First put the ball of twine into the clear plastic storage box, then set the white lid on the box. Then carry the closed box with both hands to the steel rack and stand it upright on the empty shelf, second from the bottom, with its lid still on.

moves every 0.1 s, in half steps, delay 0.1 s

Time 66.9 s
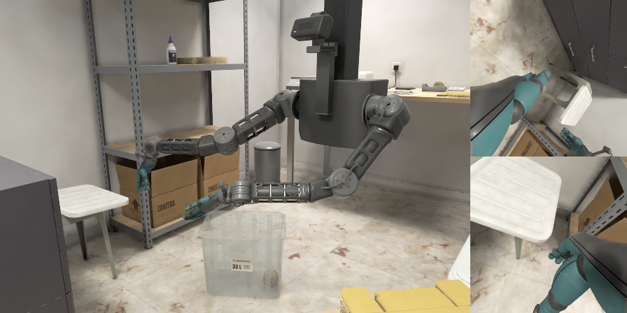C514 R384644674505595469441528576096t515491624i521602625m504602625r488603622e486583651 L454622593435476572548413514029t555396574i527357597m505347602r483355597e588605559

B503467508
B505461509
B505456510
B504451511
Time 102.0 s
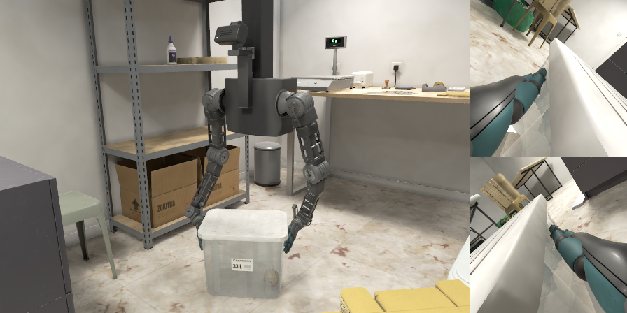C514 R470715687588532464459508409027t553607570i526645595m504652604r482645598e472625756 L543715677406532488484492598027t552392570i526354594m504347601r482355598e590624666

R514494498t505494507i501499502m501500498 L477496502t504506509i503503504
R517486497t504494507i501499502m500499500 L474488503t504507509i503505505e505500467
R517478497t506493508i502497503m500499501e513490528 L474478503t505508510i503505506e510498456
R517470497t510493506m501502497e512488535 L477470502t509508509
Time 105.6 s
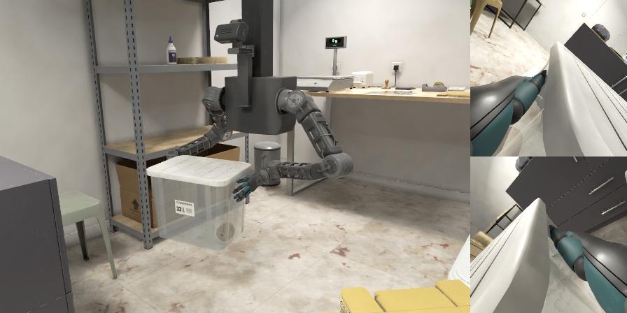C514 R426638695570528434430511430029t557604573i526642598m504654602r482645598e477598796 L493638660406530517514489598027t553395574i525359600m504347601r482355598e600604614

R522460486t515485509i502499501e489462504 L480456510t518516508i504500499e490462493
R522452486e489456504 L480450510t519516508i504500498e491458491
R520446485e488454506 L480444510t516514508i504500498e491456491
R520444485t515485510e488454506 L481442511t515514509i504500497e491456491
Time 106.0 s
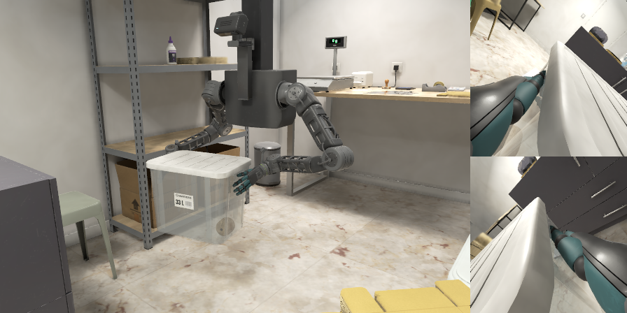C514 R426629695570528434430511430029t556604573i526643598m504654602r482645598e477590796 L493630660406530517514489598027t553395574i526358599m504347601r482355598e600596614

R521448488e488454506 L480444510t514514509i504499496e491456491
R521454488t515484510i502499501e489456504 L480450510i504499495e489458490
R519456487t514483512e490458502 L481454511t516514508i502500498e488458492
R520452485i502499501e489456504 L481450511t514513509i500501500e490456493
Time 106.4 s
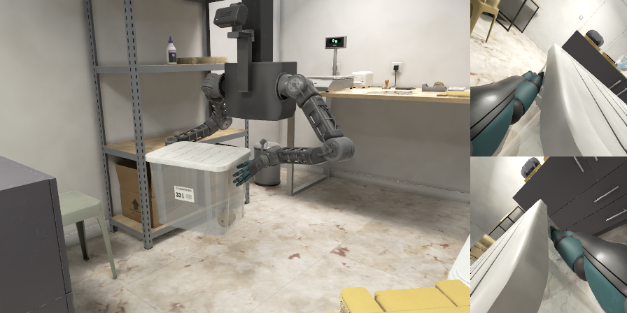C514 R426619695570528435430511429028t554605574i527643597m504654602r482645598e477581796 L492620661406530517515489598027t548394575i529357595m504347601r482355598e600587614

R522452486t518483510e489454504 L480448510i498500502e491456491
R522456486e490456502 L480452510t518515510i497499502e490458493
R522456486e490458502 L480452510t519515510e490458493
R522452486i500500499e489456504 L480450510t520516510e491458491
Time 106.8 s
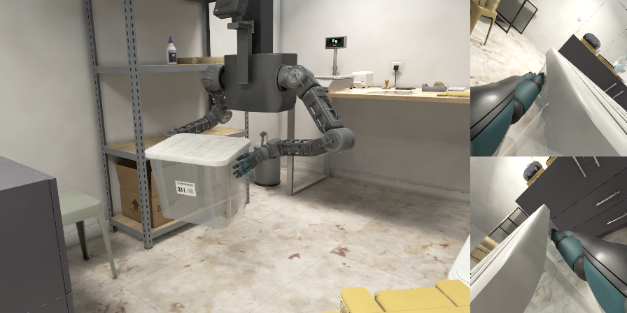C514 R426610695570528434430511430028t550605576i528642598m504654602r482645598e477571796 L493611661406529517515490598028t547394575i527356596m504347601r482355598e600577614

R522452486t521482509e489456504 L480450510t521516508e488458492
R522456486t522482509e488458501 L480454510t521516509e488458492
R522454486i499501500e489456504 L480452510t522516508e488458492
R522454486t522482509e488456503 L480452510e488458492
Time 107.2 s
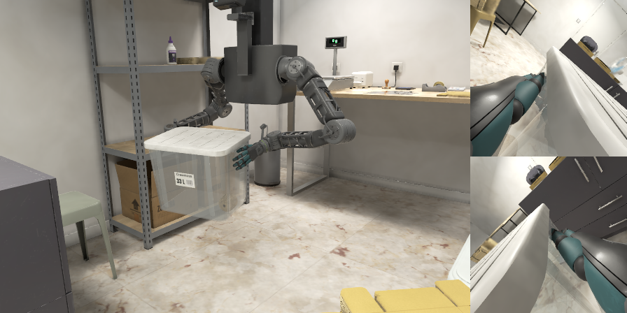C514 R426601695570528434430511430028t550605576i528642597m504654602r482645598e478562796 L493601660406529517515490598028t548394575i526356596m504347601r482355598e600568614

R522452486e489456504 L479448512t523517508e488458492
R522454486t522481509e489456504 L479450512t523517508e490458493
R522456486t523481509e489456504 L480452510t524517508e490458493
R522454486e489456504 L480452510t524517507e488458492
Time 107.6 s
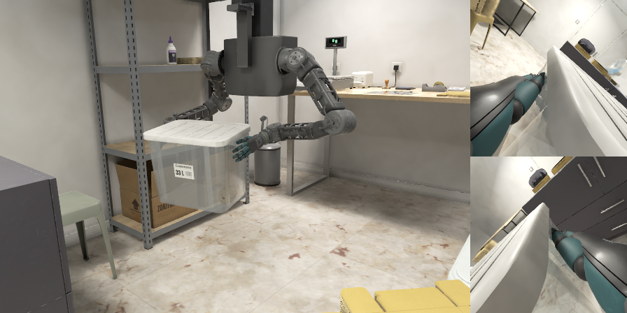C514 R426591695570528434430511430028t551605575i527644597m504654602r482645598e478553796 L493592661406529517515489598028t549395576i526356597m504347601r482355598e600559614

R522454486t524481509e488456503 L480452510t524518508e488458492
R520454485e489456504 L480450510e490458493
R520456485t523481509e488456503 L481452511t525519509e490458493
R519454487t522481510i500500499e489456504 L481450511e490458493
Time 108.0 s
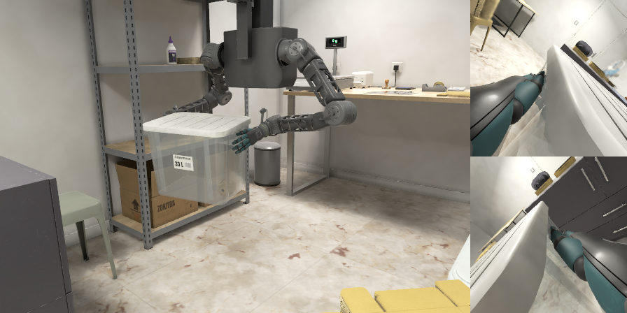C514 R426582695570528435430511429029t554605573i527644597m504654602r482645598e477544796 L492583661406529517515489598028t549394574i526356596m504347601r482355598e600550614

R519454487503486512500t522482509e489456504 L482450509t526520509e491458491
R519454487e489456504 L482450509e491458491
R519454487t521482509i499499501e489456504 L480452508t526520509e490458493
R519456487t521482509i499500500e490456502 L480452508t526520509e490458493
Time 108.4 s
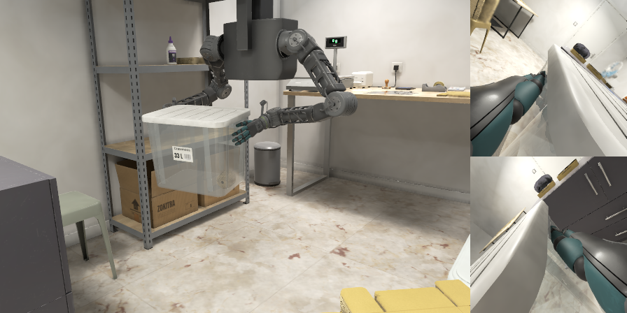C514 R427573695570529435430511429029t554605572i527644595m504654602r482645598e477535796 L492574661406530518515489598028t551394574i526356596m504347601r482355598e600541614

R519456487t520481511e490456502 L481452511t525521509e490458493
R521454488i500499501e489456504 L482452509t524520509e490458493
R521452488t521480510e489456504 L482452509t523518509e490458493
R521454488t521480510e490458502 L481452511t523520510e488458492
